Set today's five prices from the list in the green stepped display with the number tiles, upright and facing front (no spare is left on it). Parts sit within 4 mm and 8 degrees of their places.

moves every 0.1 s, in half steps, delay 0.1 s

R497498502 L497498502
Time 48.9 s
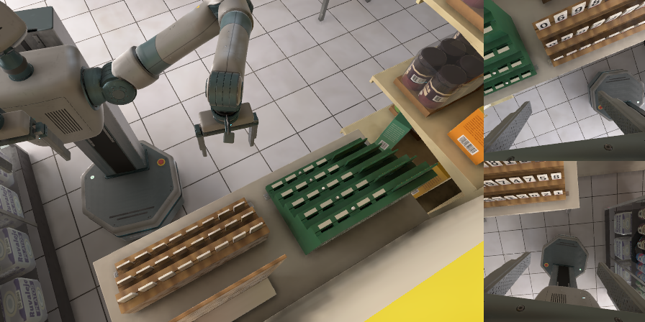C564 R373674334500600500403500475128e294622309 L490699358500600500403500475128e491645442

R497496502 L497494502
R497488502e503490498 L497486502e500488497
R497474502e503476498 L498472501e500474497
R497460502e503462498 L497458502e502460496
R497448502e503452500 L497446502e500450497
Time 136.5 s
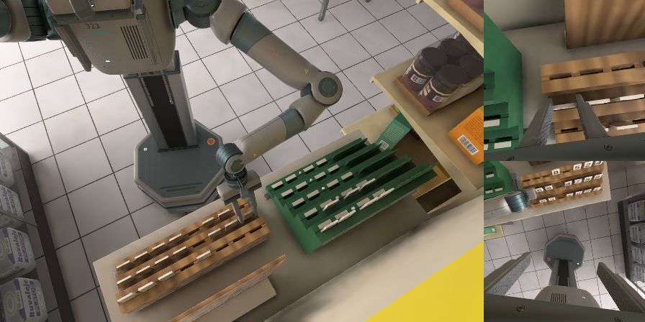C564 R434628372500600501401500486128e352575355 L506753322520590462412500452043e559682399

L510416526e521460514
L530414530e529452528
L560418521e538448547
L590426509e543444561
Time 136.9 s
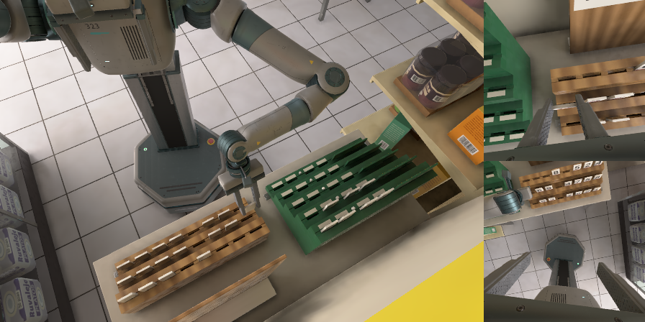C564 R434628372500600501401500486128e352575355 L510740326520590462412500452043e564674404

L608434499e544448571
L616436494e537446567
L618438492
L618438489499500499500
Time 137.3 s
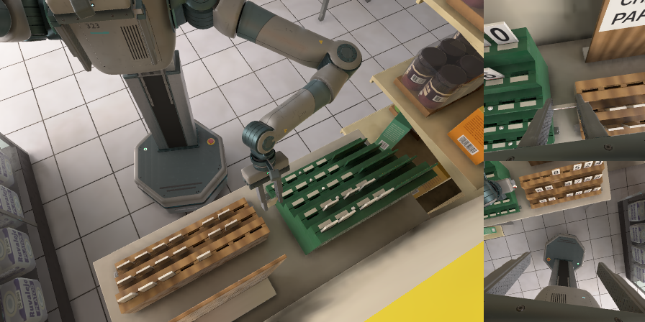C564 R434628372500600501401500486128e352575355 L530729325520590462412500452043e570665415

L619442488
L618448487
L606470479
L589492470
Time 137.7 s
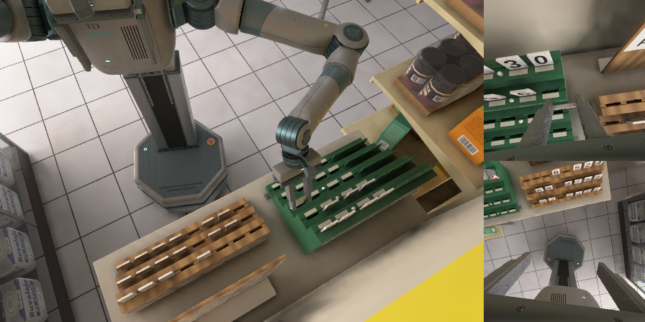C564 R434628372500600500401500486128e352575355 L549721322520590462412500452043e574660424

L562516470
L538530473
L519532482
L507526490
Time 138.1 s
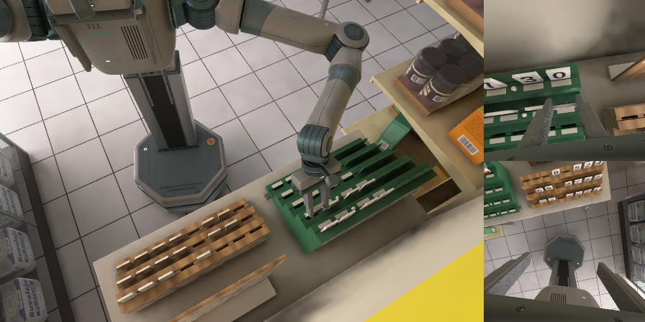C564 R434628371500600501401500486128e352575355 L558725318520590462412500452043e573662423

L501520499
L499514501
hold
hold
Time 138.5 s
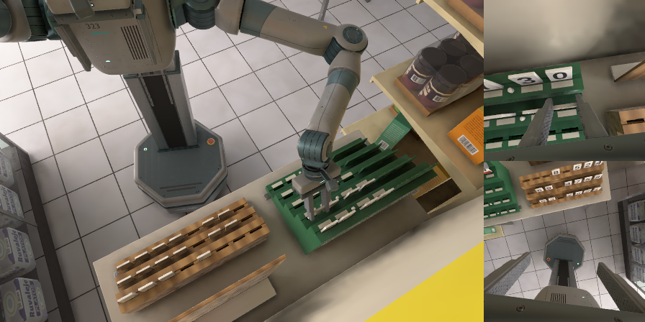C564 R434628372500600500401500486128e352575355 L559728317521590462412500452043e573663423

hold
hold
L497502503
L497508503
L498514504
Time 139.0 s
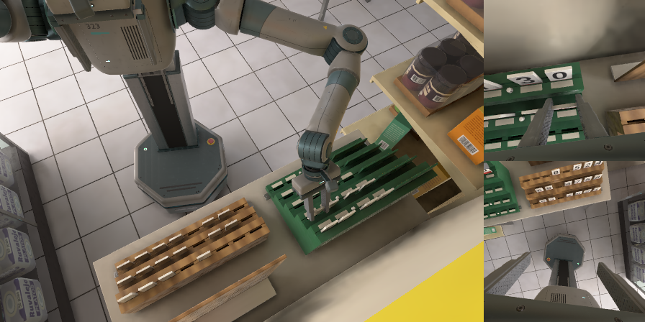C564 R434628372500600501401500486128e352575355 L559729317521590462412500452043e573663423

L497516503
L499516501
L497518500
L499516501
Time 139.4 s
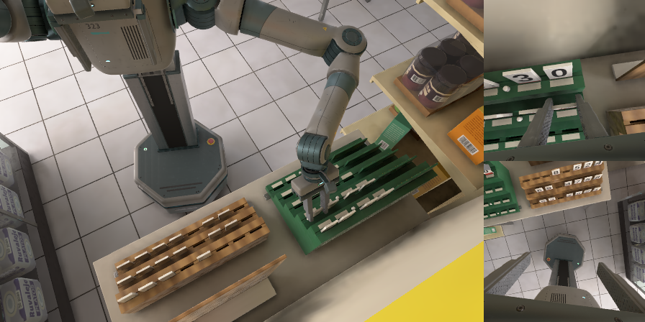C564 R434628372500600500401500486128e352575355 L559732317521590462412500452043e573664423

L497514503
hold
L497502503
hold
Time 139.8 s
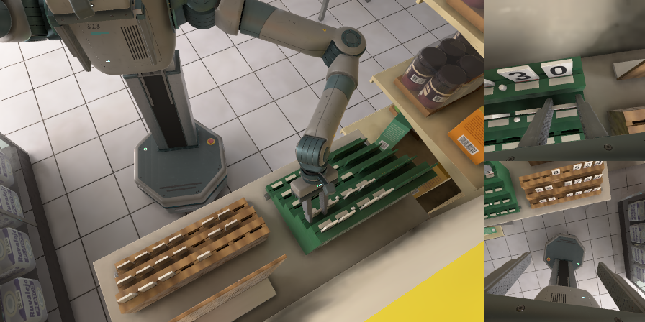C564 R434628372500600500401500486128e352575355 L559734317521590462412500452043e573665423

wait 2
L499498501500500500510
L499498501500500500508
L497496503
L496486504
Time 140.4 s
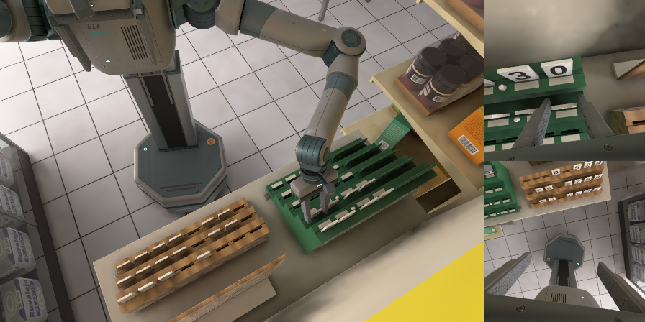C564 R434628372500600501401500486128e352575355 L559735317521590462412500452051e573665423

L494472508
L488448514e504478504
L478434520
L457440521
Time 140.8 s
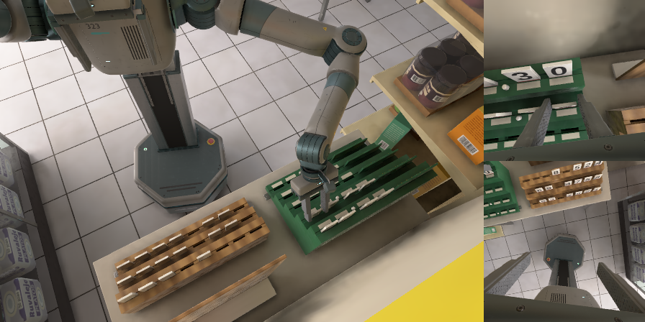C564 R434628372500600501401500486128e352575355 L558730318521590462412500452051e573662424

L431460520
L405490509
L384514498
L373530492
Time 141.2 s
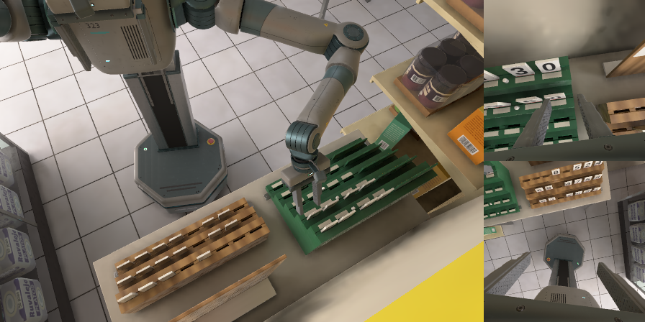C564 R434628372500600500401500486128e352575355 L546724321521590461412500452051e572663420

L367538489e467538419
L367540489e460534412
L369540490e453540410
L369540490e446544409
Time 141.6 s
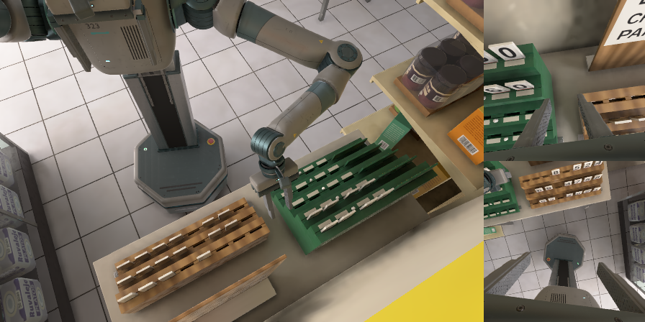C564 R434628372500600501401500486128e352575355 L525731319521590462412500452051e566669406

L369540487e442546410
L369542487
L369540487
L370540489
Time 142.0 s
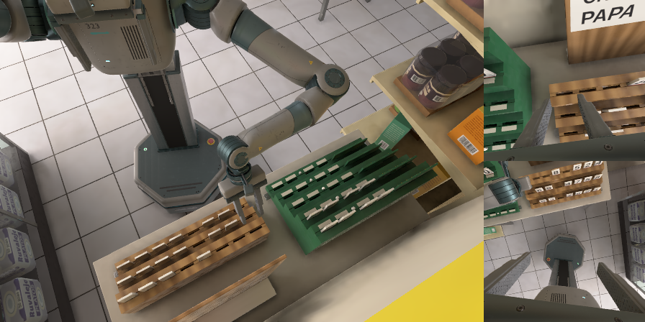C564 R434628372500600500401500486128e352575355 L503738316521590462412500452051e555677391

L369540490
L369540490e406548418
L367540489e401546422
L369540487e398542428
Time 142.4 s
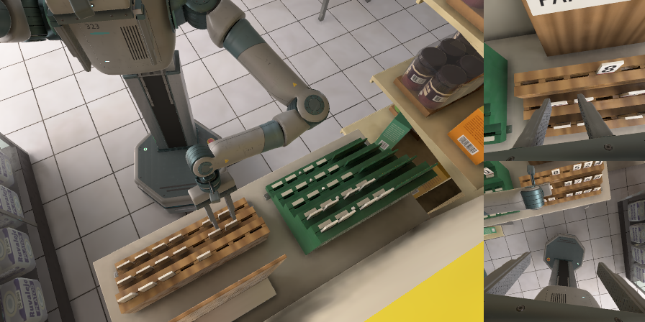C564 R434628372500600500401500486128e352575356 L482745314521590462412500452051e540685377

L369542487e394544435
L370542489e391544440
L372542487e389542447
L384544487e397538456
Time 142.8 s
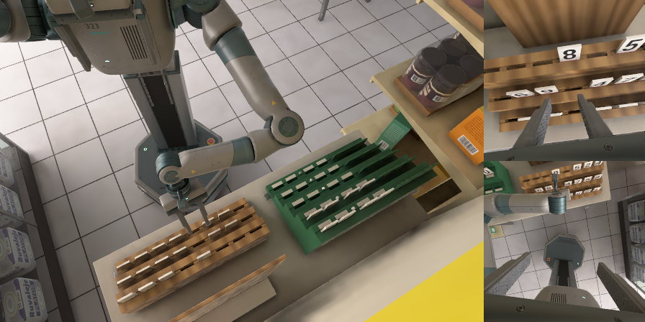C564 R434628372500600500401500486128e352575355 L460753312521590462412500452051e522693367

L403544483
L433542486
L460534486
L481520491
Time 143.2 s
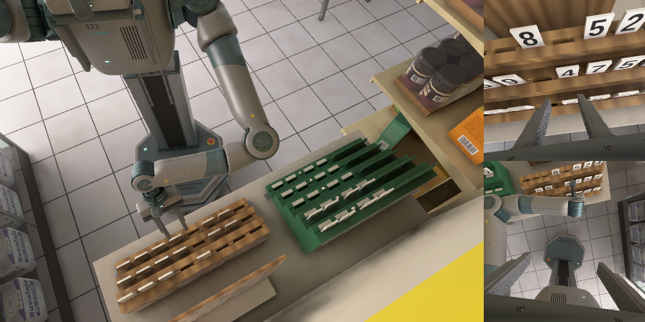C564 R433628372500600501401500486128e352575356 L445760309521590462412500452051e510698362

hold
hold
hold
hold
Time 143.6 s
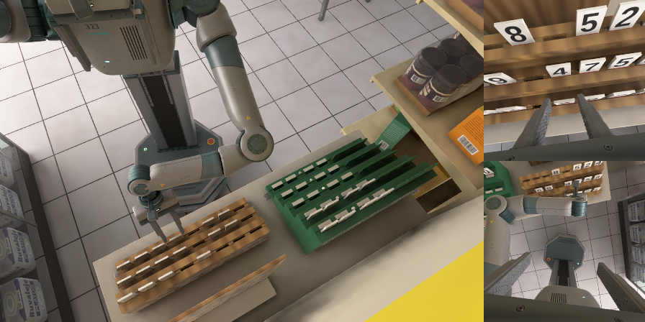C564 R434628372500600501401500486128e352575356 L443762308521590462412500452051e509698362

hold
hold
L501500501
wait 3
L501516499
L505532493
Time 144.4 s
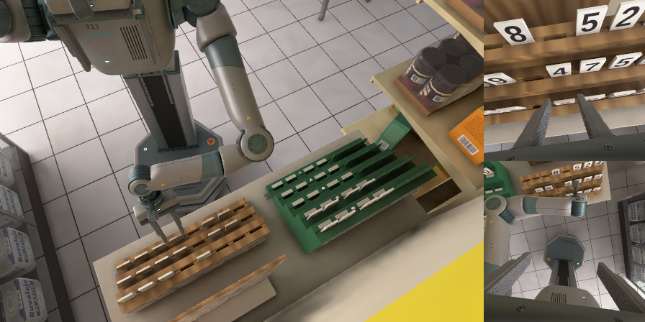C564 R434628372500600501401500486128e352575356 L444763307521590462412500452051e509699362

L507544490
L506544489
L505534493
L502522496
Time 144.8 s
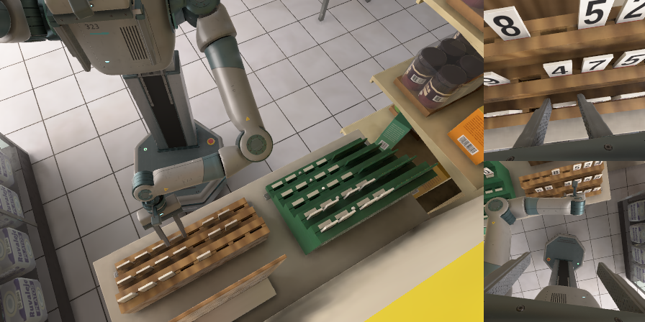C564 R434628372500600501401500486128e352575356 L445770305521590462412500452051e508702364

L500510500
hold
hold
L500498500500500500484
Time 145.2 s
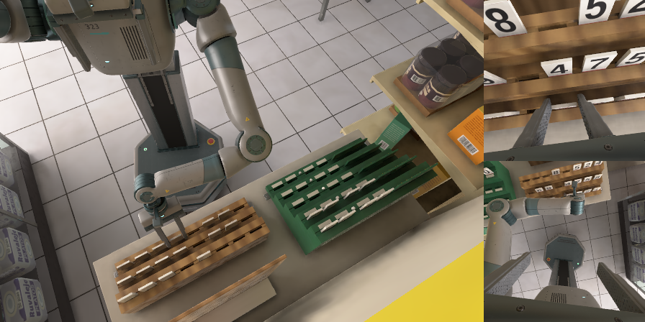C564 R434628372500600501401500486128e352575356 L445772305521590462412500452051e508703365

hold
hold
hold
L499496501500500500490
L499490501
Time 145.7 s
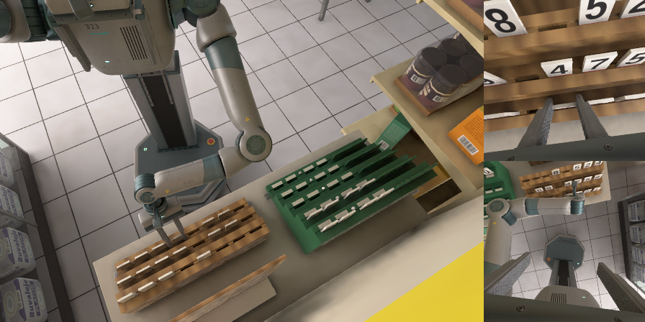C564 R434628372500600501401500486128e352575356 L445772305521590462412500452043e508702364

L500482503e502486493
L500470503
L498460504
L498442513
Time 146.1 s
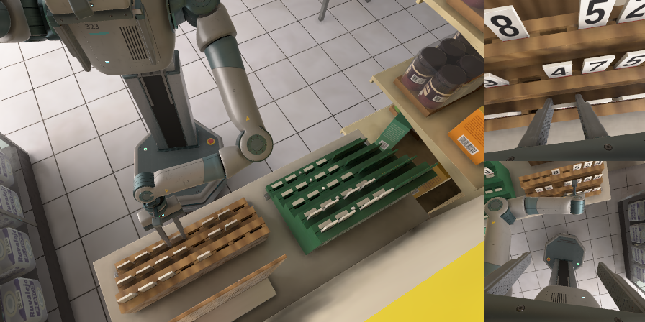C564 R434628372500600501401500486128e352575356 L445768305520590462412500452043e509700363

L500426524
L518420540
L543426553e555466509
L578442556
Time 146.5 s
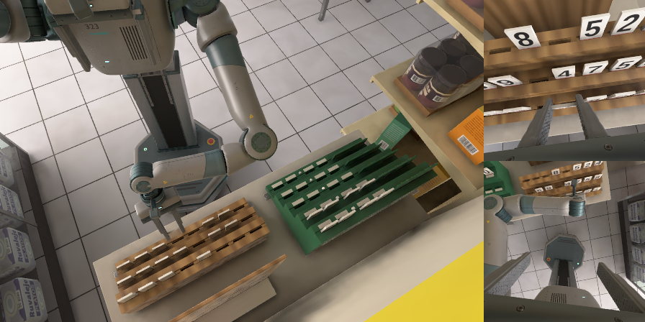C564 R433628372500600501401500486128e352575356 L447756311520590462412500452043e514696363

L607458554
L627470552
L634474548e620468574
L634476545e618462581
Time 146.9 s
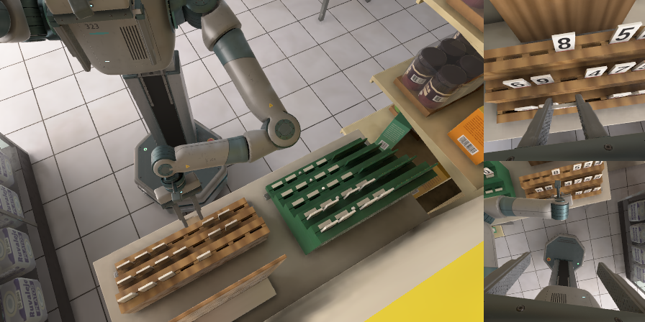C564 R434628372500600501401500486128e352575355 L467750319520590462412499452043e533691373

L634476545e614456588
L632476547e608456597
L632476547e603452603
L632476547e596452610
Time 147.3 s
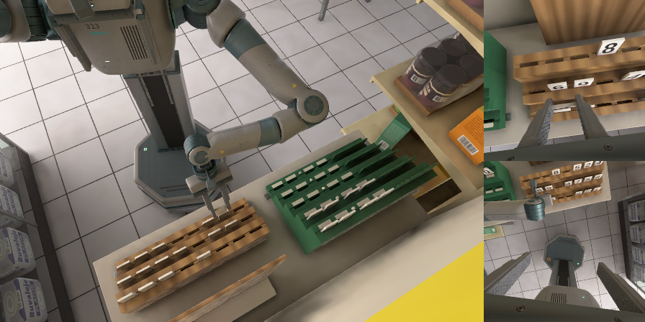C564 R434628372500600501401500486128e352575355 L489746326520590462412500452043e552683389

L632476547e591446617
L634476545
L633476544
L631476545
